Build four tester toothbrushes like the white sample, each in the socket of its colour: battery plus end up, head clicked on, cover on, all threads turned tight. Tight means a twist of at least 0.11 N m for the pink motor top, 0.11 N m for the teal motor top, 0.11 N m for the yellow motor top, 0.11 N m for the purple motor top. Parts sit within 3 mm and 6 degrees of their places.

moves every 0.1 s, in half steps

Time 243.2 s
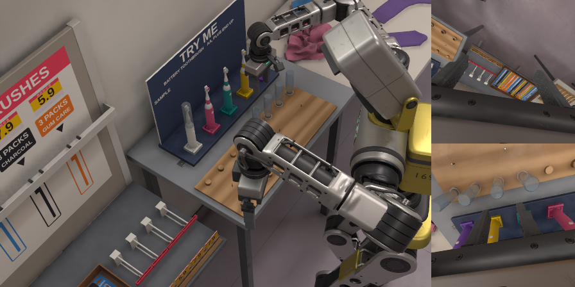C550 R510839581500600500440500420045e578783611 L502761420500600500473500404110e561727383

R473524418
R479528436
R488528463
R495522485
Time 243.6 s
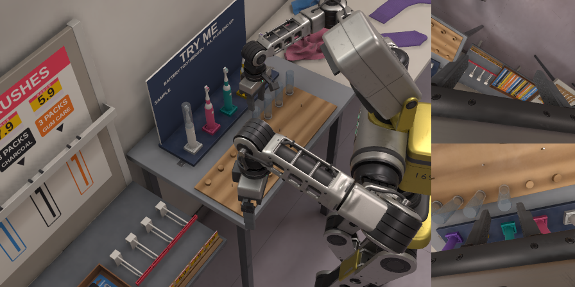C550 R506845569500600500440500420045e568786607 L502761420500600500473500404110e561727383

R498512496
R498504499
hold
hold
R500510500
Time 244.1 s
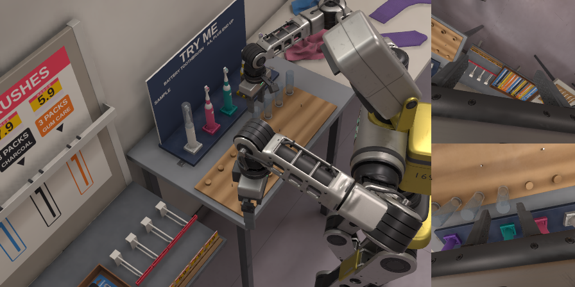C550 R506846569500600500440500420045e567787607 L502761420500600500473500404110e561727383

R500524500
R500544500
R500562500
R500570500
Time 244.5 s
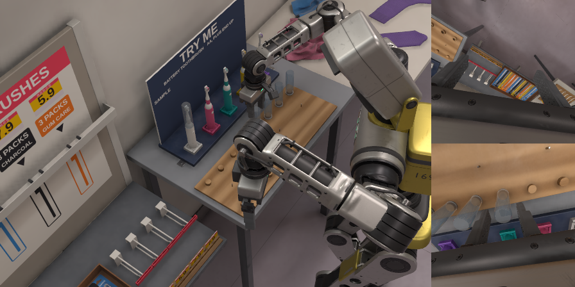C550 R506856569500600500440500420045e567790606 L502761420500600500473500404110e561727383

R500568500e494520495
R500550500
R500530500
R500514500
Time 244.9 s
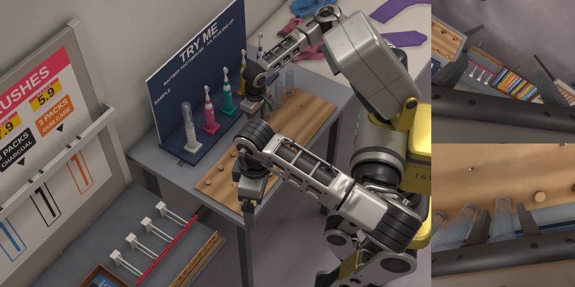C550 R506867569500600500440500420045e566794605 L502761420500600500473500404110e561727383

hold
hold
R500500500500500500482
hold
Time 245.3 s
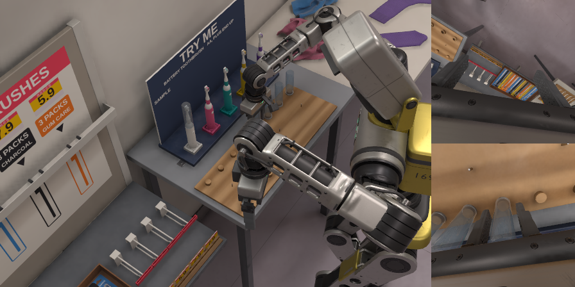C550 R506867569500600500440500420029e566794605 L502761420500600500473500404110e561727383

hold
hold
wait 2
R500490500
R500480500
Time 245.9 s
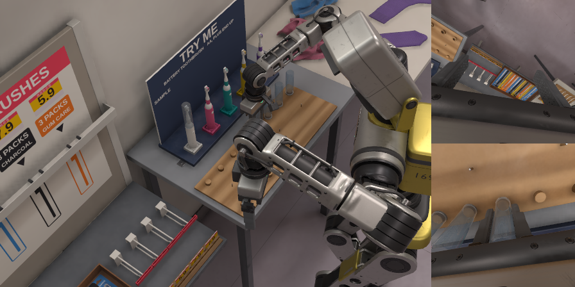C550 R506866569500600500440500420028e566794605 L502761420500600500473500404110e561727383

R500462500
R496444502
R480428501
R465420501
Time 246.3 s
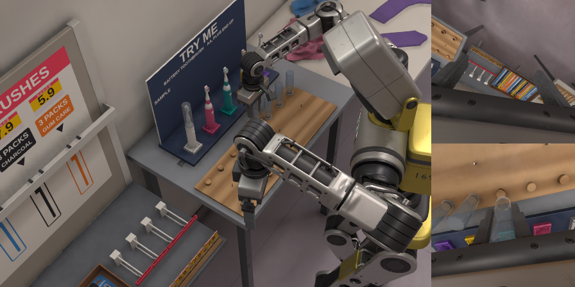C550 R503853569500600500440500420028e566790606 L502761420500600500473500404110e561727383

R455416500
R452418500e465464483
R448418502e462462477
R446420504e461466474
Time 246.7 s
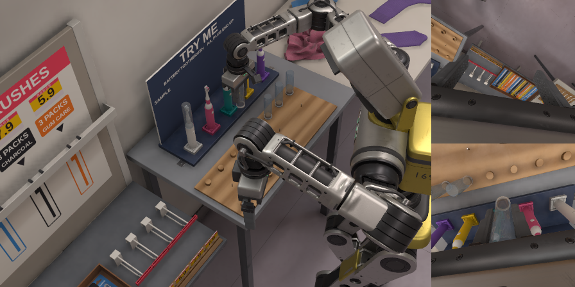C550 R492834569500600500440500420028e558783602 L502761420500600500473500404110e561727383

R445422502e458466469
R442424502e454466462
R436426503e450462454
R436434503
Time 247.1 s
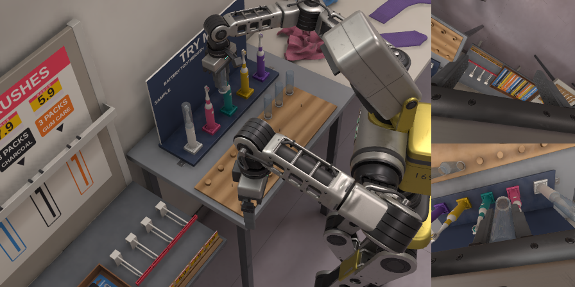C550 R479817570500600500440500420028e548775593 L502761420500600500473500404110e561727383

R441450501
R448468502
R462486504
R476498503
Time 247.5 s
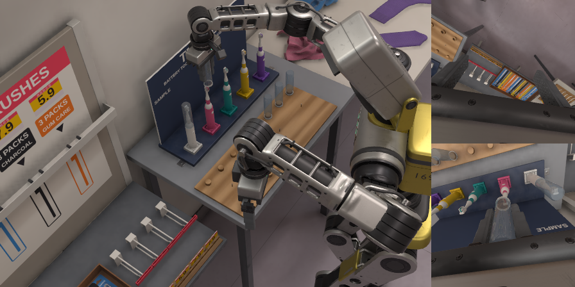C550 R469811570500600500440500420028e539771582 L502761420500600500473500404110e561727383

R487502502
hold
hold
hold
R500510500
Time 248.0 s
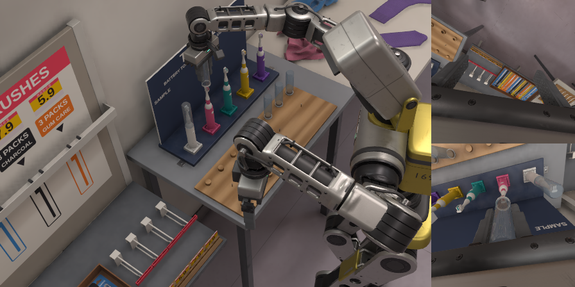C550 R468812570500600500440500420028e538771581 L502761420500600500473500404110e561727383

R500522500
R500540500
R500554500
R497568500
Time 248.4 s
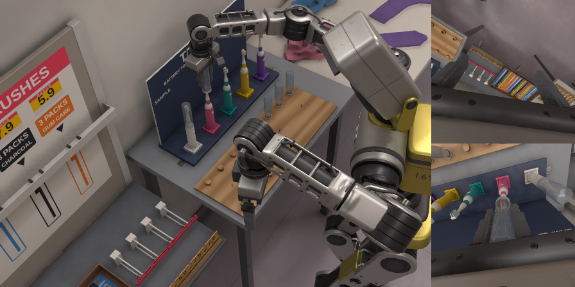C550 R468820570500600500440500420028e538775582 L502761420500600500473500404110e561727383

R496574502
R497566503
R499550502
R500534500e504508501
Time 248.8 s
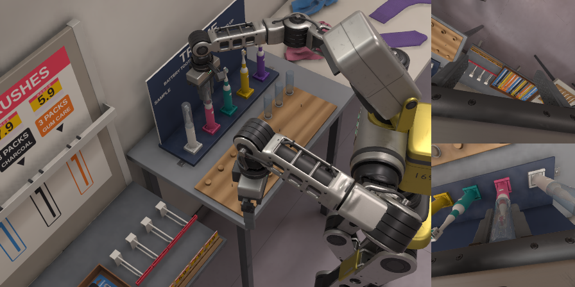C550 R467834571500600500440500420028e538782583 L502761420500600500473500404110e561727383

R500522500
R500516500
R500512500
R500506500
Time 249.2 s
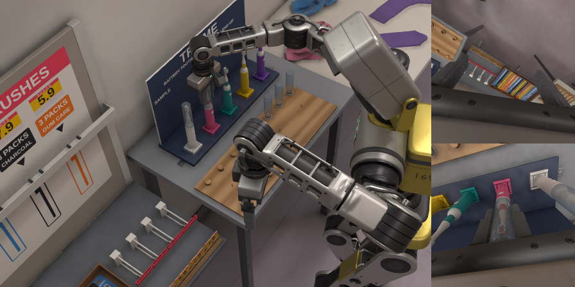C550 R467838571500600500440500420028e538783583 L502761420500600500473500404110e561727383

hold
hold
R500502500500500500516
hold
hold
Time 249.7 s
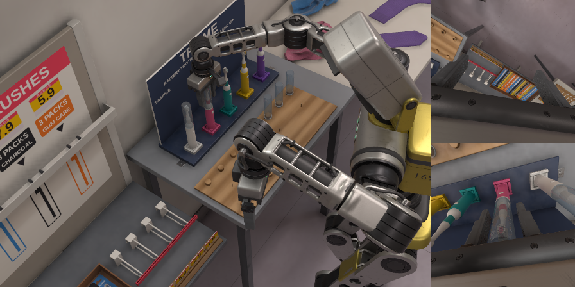C550 R467838571500600500440500420044e538783583 L502761420500600500473500404110e561727383

hold
hold
hold
R508500494
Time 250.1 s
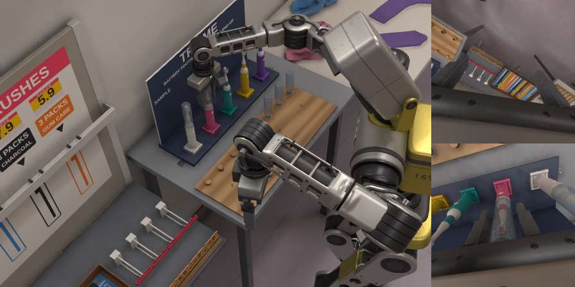C550 R467838571500600500440500420044e538783583 L502761420500600500473500404110e561727383

R521500489
R539500486
R560502486
R581506496
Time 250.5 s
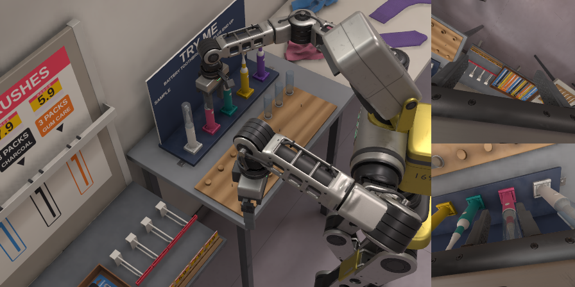C550 R476839568500600500440500420044e544784590 L502761420500600500473500404110e561727383

R594506511
R598508525
R596510533e586498557
R595512540
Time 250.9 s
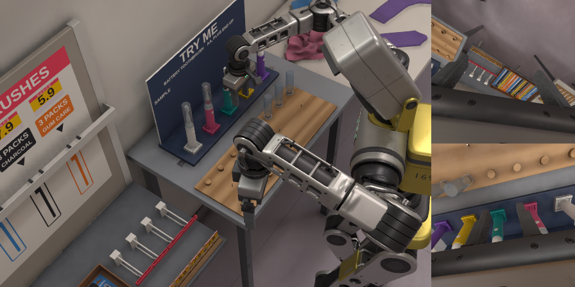C550 R497841572499600500440500420044e562784604 L502761420500600500473500404110e561727383

R589514544
R576518540
R560518534
R538518523
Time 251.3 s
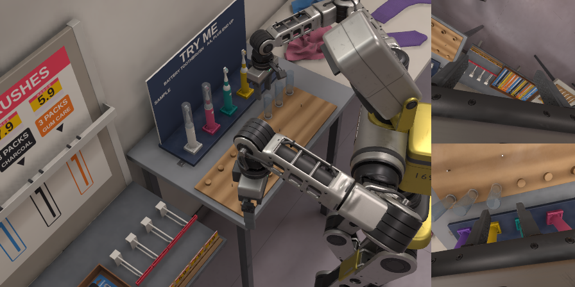C550 R514844581499600500440500420044e580785611 L502761420500600500473500404110e561727383

R519516511
R507510504
hold
hold
hold
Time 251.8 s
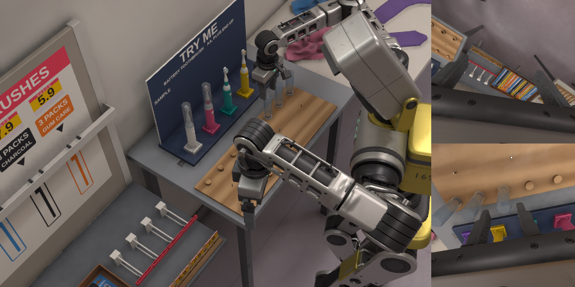C550 R516846582500600500440500420044e582786612 L502761420500600500473500404110e561727383

R500510500
R500522500
R500544500
R498564499
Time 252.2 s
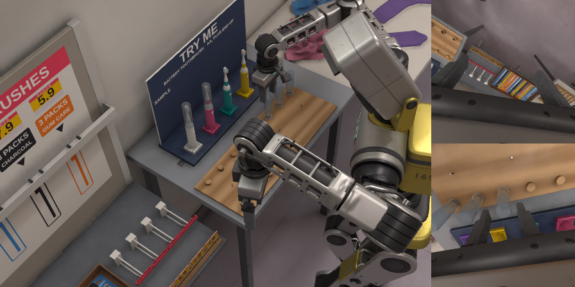C550 R516852582500600500440500420044e582787611 L502761420500600500473500404110e561727383

R498572499
R500568500
R500550500e494510498
R500530500
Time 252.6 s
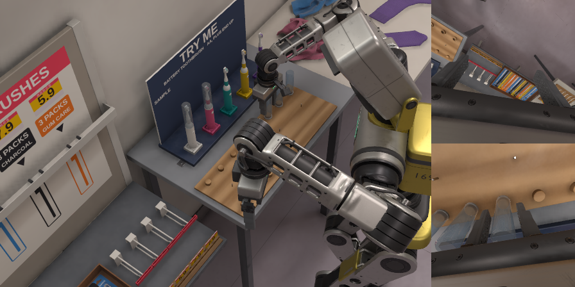C550 R516866582500600500440500420044e580792611 L502761420500600500473500404110e561727383

R500512500
hold
hold
R500498500500500500482
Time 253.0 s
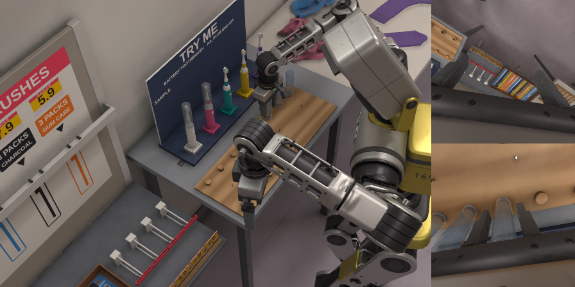C550 R516868582500600500440500420044e580792610 L502761420500600500473500404110e561727383

hold
hold
hold
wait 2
R499490502
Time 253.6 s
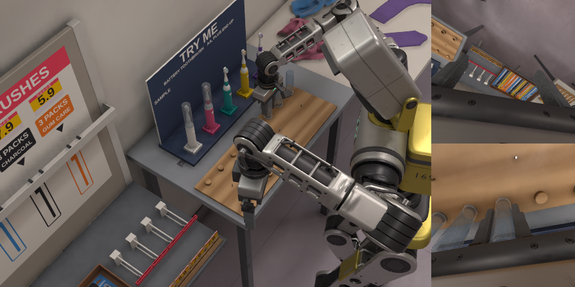C550 R516867582500600500440500420028e580792610 L502761420500600500473500404110e561727383

R497476500
R497454500
R493434502
R476418503
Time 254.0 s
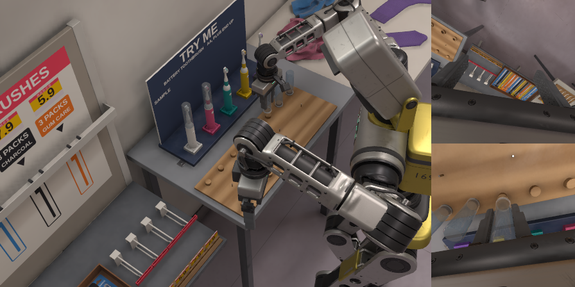C550 R515858582500600500440500420028e581789611 L502761420500600500473500404110e561727383

R460410503
R451406502e463468491
R446406501e454466483
R445408502e452470482
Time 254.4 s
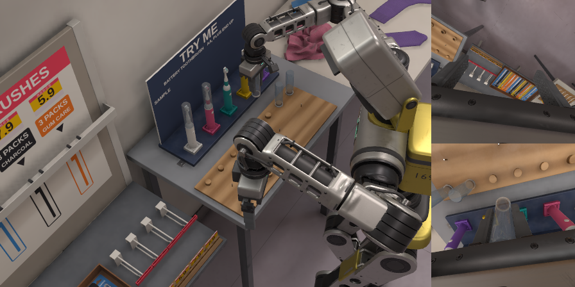C550 R505837583500600500440500420028e573783609 L502761420500600500473500404110e561727383

R441412504e450468478
R438414510e447464472
R437420514
R442436521
